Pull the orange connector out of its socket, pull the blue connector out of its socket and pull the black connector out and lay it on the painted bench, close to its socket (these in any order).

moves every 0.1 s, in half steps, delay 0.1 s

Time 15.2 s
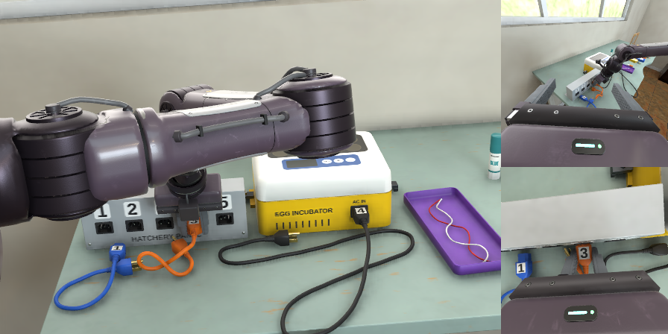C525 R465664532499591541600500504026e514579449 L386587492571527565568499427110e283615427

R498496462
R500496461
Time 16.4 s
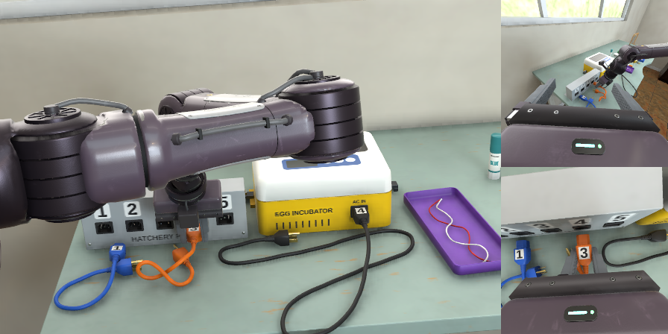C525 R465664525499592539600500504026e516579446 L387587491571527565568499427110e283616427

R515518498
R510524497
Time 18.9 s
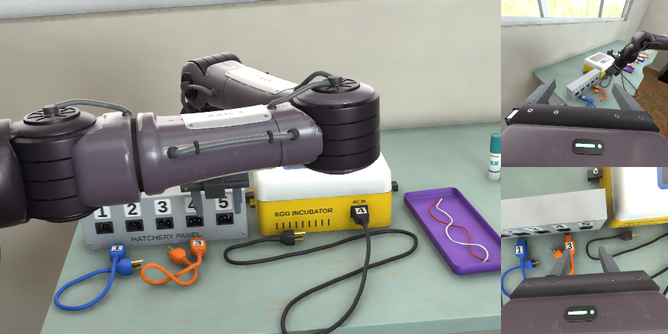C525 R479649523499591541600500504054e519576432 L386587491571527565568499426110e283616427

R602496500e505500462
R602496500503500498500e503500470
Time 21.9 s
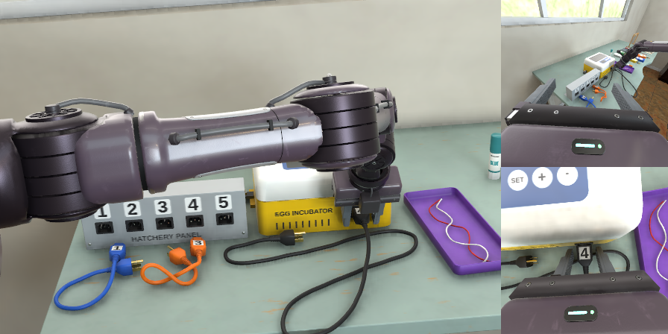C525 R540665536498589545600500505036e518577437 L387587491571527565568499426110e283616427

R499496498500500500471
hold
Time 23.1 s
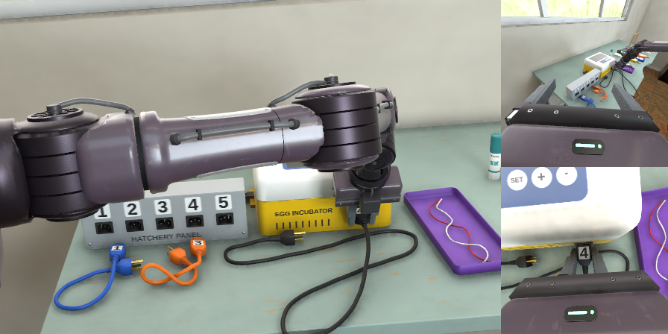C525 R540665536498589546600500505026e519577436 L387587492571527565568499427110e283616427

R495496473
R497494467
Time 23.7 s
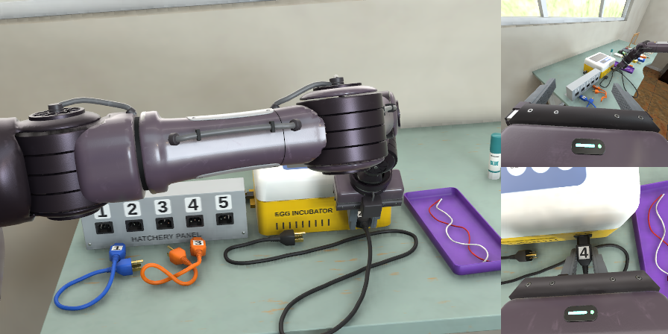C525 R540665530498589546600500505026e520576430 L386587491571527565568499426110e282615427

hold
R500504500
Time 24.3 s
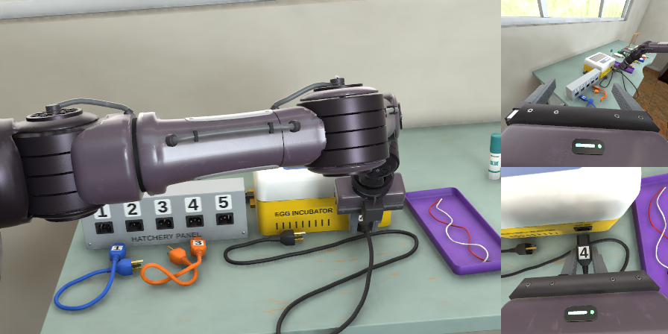C525 R540665529498589545600500506026e520576430 L387587492571527565568499426110e283616427

R500496496
hold
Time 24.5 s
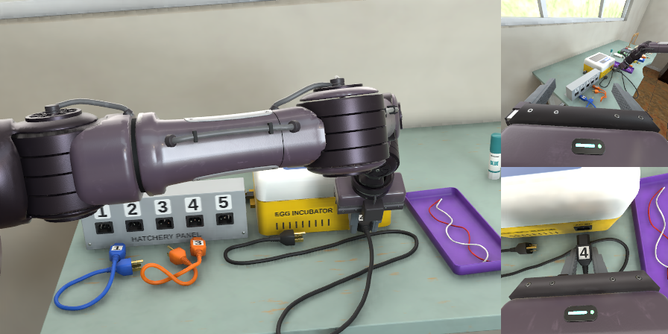C525 R540665529498589545600500506026e520576430 L387587491571527565568499426110e283616427

hold
hold
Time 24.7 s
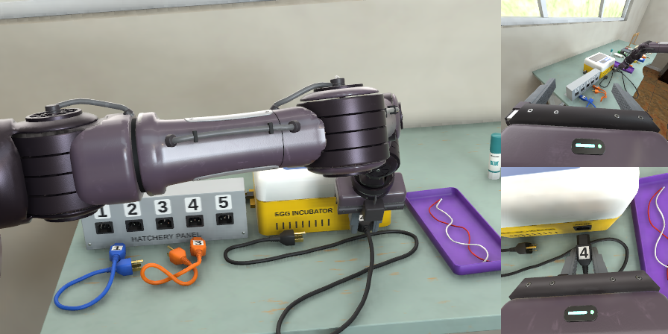C525 R540665529498589545600500506026e520576430 L387587491571527565568499427110e283616427

R505498485
R510502473e505506485
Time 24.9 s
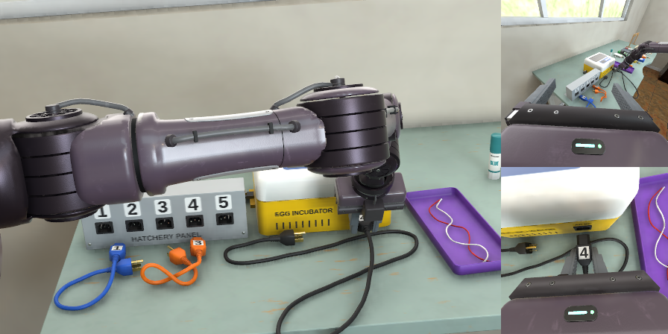C525 R540665528498589545600500506026e520576430 L387587491571527565568499426110e283616427

R513510467
R512516470
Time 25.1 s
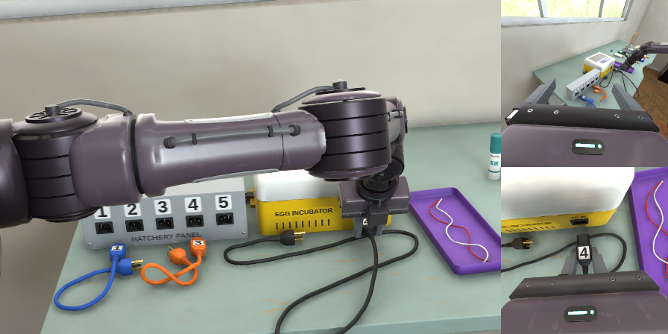C525 R542666525498589545600500505026e520576427 L387587491571527565568499426110e283616427

R507522477
R501522490
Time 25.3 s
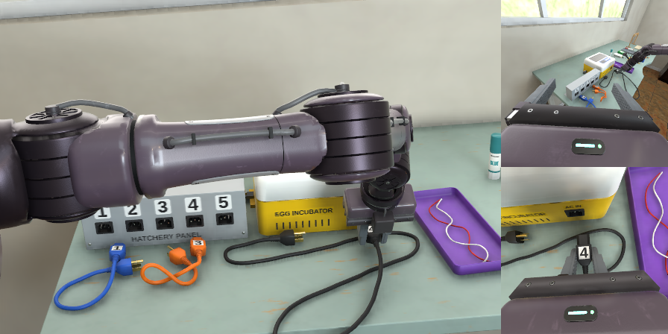C525 R543668522498589545600500506026e520576426 L387587491571527565568499426110e283616427

R500514496
R499506498500500500518
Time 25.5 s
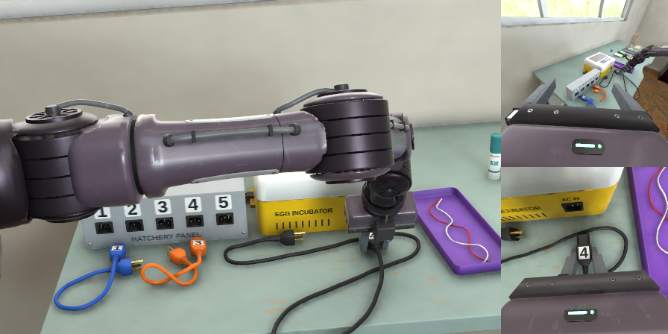C525 R544671522498589545600500506026e520576426 L387587492571527565568499426110e283616427

hold
R498500501
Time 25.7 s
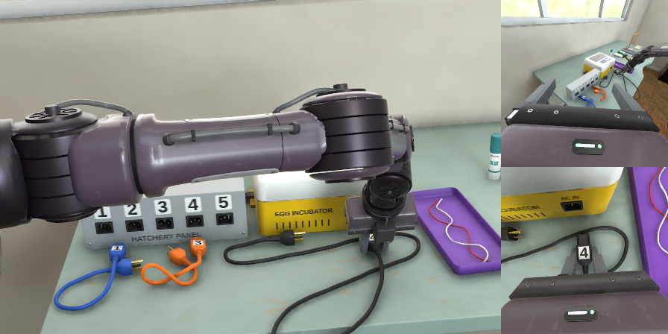C525 R544671522498589545600500505026e520576426 L386587491571527565568499426110e283616427

hold
hold
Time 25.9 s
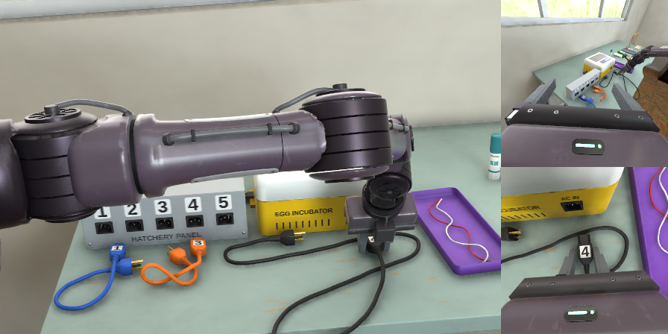C525 R543671522497589545600500506038e520576427 L386587491571527565568499426110e283616427

hold
hold
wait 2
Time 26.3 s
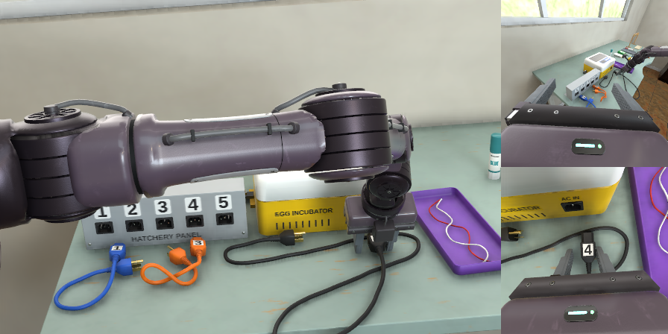C525 R543671522498589545600500505044e520576427 L386587491571527565568499426110e283616427

R499486491
R500470484500500500540
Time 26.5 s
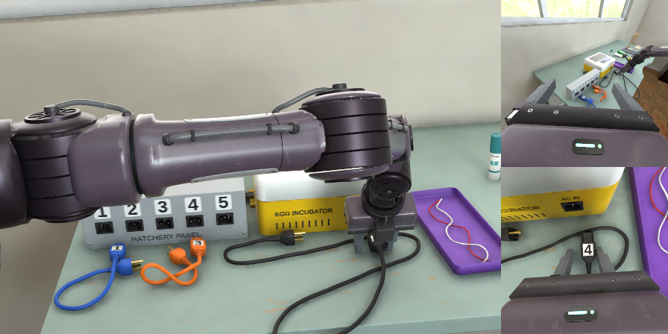C525 R543671522498589545600500505044e520576427 L386587491571527565568499427110e283616427

R495450473500500500540
R491432461500500500540
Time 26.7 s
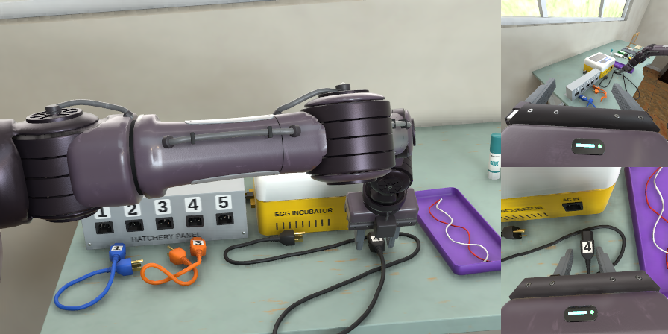C525 R544667520498589545600500505044e520576424 L387587492571527565568499426110e283616427

R488416452500500500540e499490436
R485410446500500500540e494492434
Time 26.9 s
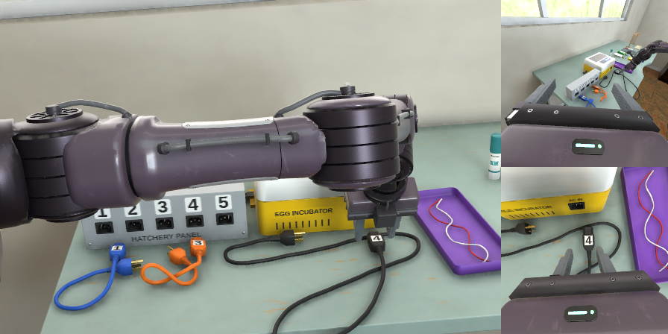C525 R542657514498589545600500505059e520574414 L387587491571527565568499426110e283616427

R484416449500500500540
R487428454500500500536
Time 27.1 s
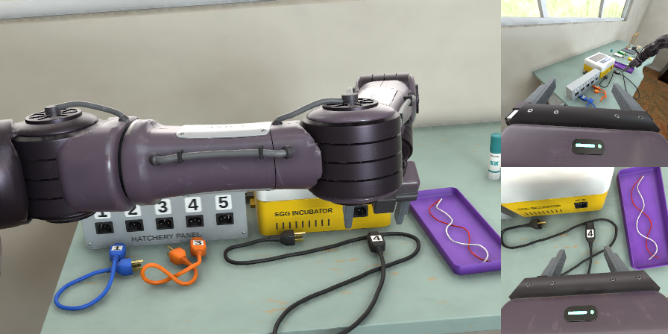C525 R541649509498589545600500505081e520573410 L387587491571527565568499426110e283616427

R490444467
R491464477
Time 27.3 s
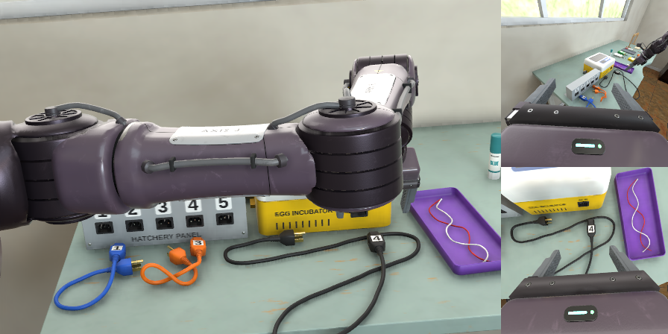C525 R540642505498589545600499505102e519572404 L386587491571527565568499426110e283616427

R496482489
hold
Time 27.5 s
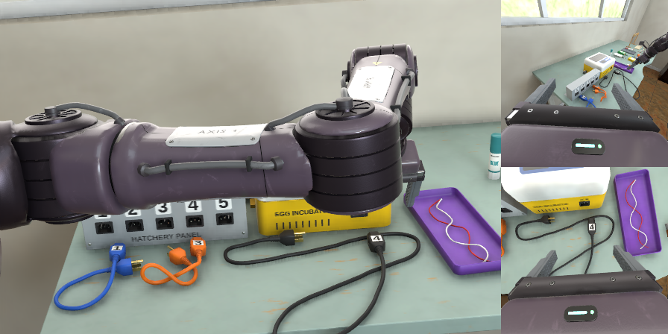C525 R539639503498589545600500505110e518571401 L386587491571527565568499426110e283616427

R499498498
hold
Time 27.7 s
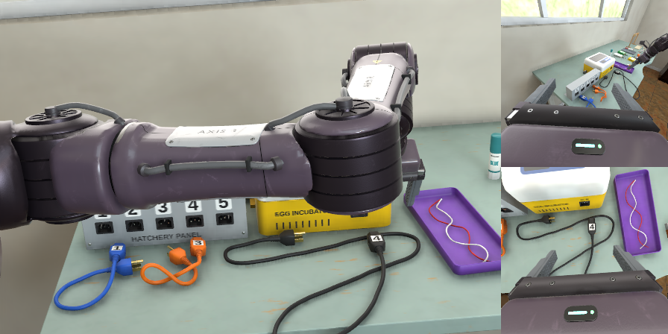C525 R540639503498589545600500505110e518571401 L387587491571527565568499427110e283616427

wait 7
R497498499
hold
R499498498
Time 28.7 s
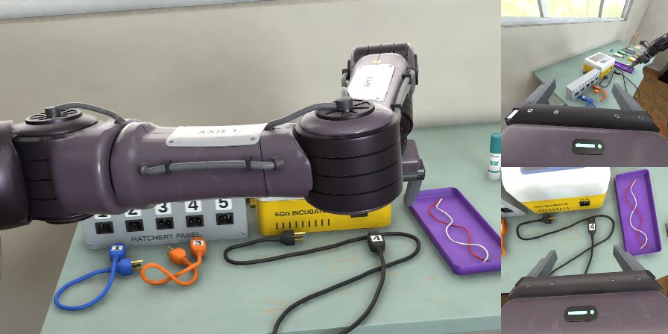C525 R539639503498589545600500505110e518571401 L387587491571527565568499426110e283616427

hold
hold
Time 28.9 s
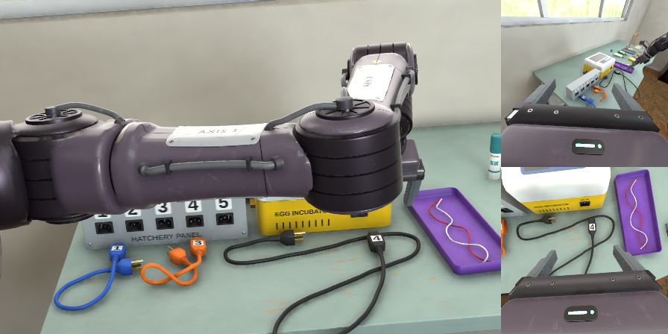C525 R539639503498589545600500505110e518571401 L387587491571527565568499427110e283616427

hold
hold
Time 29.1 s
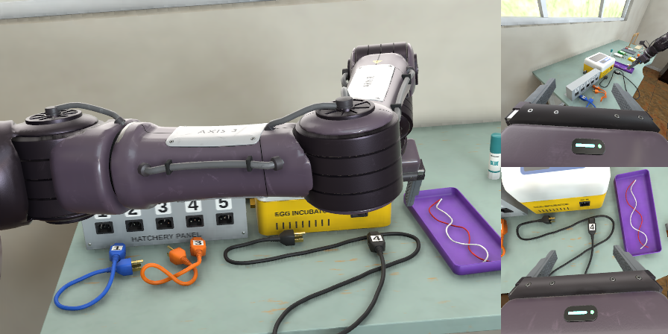C525 R539639503498589545600500505110e518571401 L387587491571527565568499427110e283616427

hold
hold
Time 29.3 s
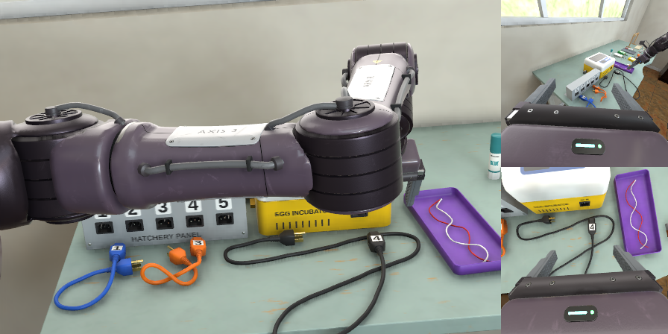C525 R539639503498589545600500505110e518571401 L387587491571527565568499427110e283616427

hold
hold
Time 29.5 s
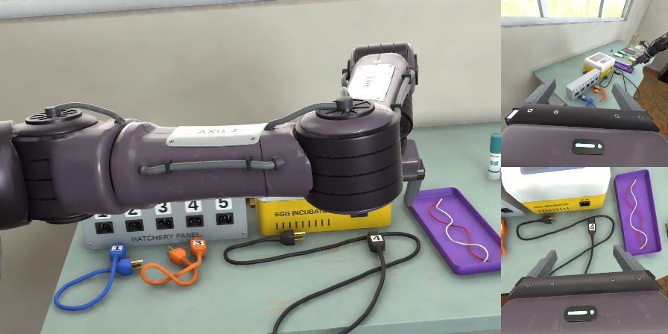C525 R539639503498589545600500505110e518571401 L387587491571527565568499427110e283616427

done
